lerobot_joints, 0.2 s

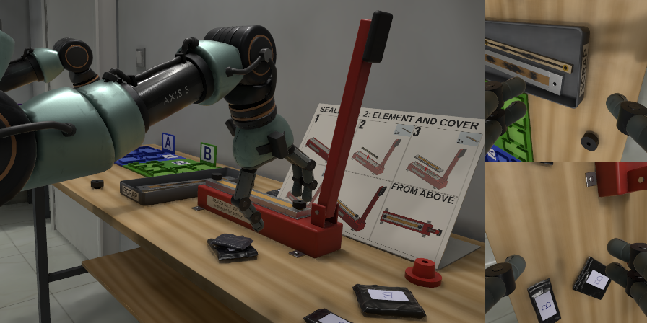R joints -13 14 126 14 -85 15, 434 -264 139, 44 6 -90, 89 -13 43, 70, tips 0 -44 146, 12 43 147, -12 43 147. L joints -15 10 129 5 -85 5, 429 276 147, 47 5 -88, -88 2 -47, 69, tips 0 44 145, 12 -42 147, -12 -43 146. Torso joints 821. Base. Camera -8 -686 324, 64 74 -19, 76 -65 4
{"right_j1.pos": -13.3, "right_j2.pos": 14.3, "right_j3.pos": 125.8, "right_j4.pos": 14.2, "right_j5.pos": -85.0, "right_j6.pos": 15.5, "right_grip.pos": 55, "right_thumb_x.pos": 0.0, "right_thumb_y.pos": -44.2, "right_thumb_z.pos": 145.6, "right_index_x.pos": 11.5, "right_index_y.pos": 42.8, "right_index_z.pos": 146.9, "right_middle_x.pos": -11.5, "right_middle_y.pos": 42.7, "right_middle_z.pos": 146.7, "left_j1.pos": -14.9, "left_j2.pos": 10.3, "left_j3.pos": 128.5, "left_j4.pos": 4.6, "left_j5.pos": -85.3, "left_j6.pos": 5.5, "left_grip.pos": 55, "left_thumb_x.pos": 0.0, "left_thumb_y.pos": 43.9, "left_thumb_z.pos": 145.4, "left_index_x.pos": 11.5, "left_index_y.pos": -42.4, "left_index_z.pos": 146.5, "left_middle_x.pos": -11.5, "left_middle_y.pos": -42.6, "left_middle_z.pos": 146.5, "t1.pos": 820.9, "forward.pos": 0.0, "left.pos": 0.0, "turn_left.pos": 0.0}

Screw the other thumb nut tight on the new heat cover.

{"right_j1.pos": -14.1, "right_j2.pos": 10.3, "right_j3.pos": 127.8, "right_j4.pos": 6.1, "right_j5.pos": -86.0, "right_j6.pos": 9.1, "right_grip.pos": 56, "right_thumb_x.pos": 0.0, "right_thumb_y.pos": -44.5, "right_thumb_z.pos": 145.6, "right_index_x.pos": 11.5, "right_index_y.pos": 43.2, "right_index_z.pos": 146.9, "right_middle_x.pos": -11.5, "right_middle_y.pos": 43.1, "right_middle_z.pos": 146.7, "left_j1.pos": -14.9, "left_j2.pos": 10.3, "left_j3.pos": 128.5, "left_j4.pos": 4.5, "left_j5.pos": -85.3, "left_j6.pos": 5.4, "left_grip.pos": 55, "left_thumb_x.pos": 0.0, "left_thumb_y.pos": 44.1, "left_thumb_z.pos": 145.4, "left_index_x.pos": 11.5, "left_index_y.pos": -42.8, "left_index_z.pos": 146.5, "left_middle_x.pos": -11.5, "left_middle_y.pos": -42.7, "left_middle_z.pos": 146.5, "t1.pos": 820.9, "forward.pos": -0.1, "left.pos": 0.0, "turn_left.pos": 0.0}
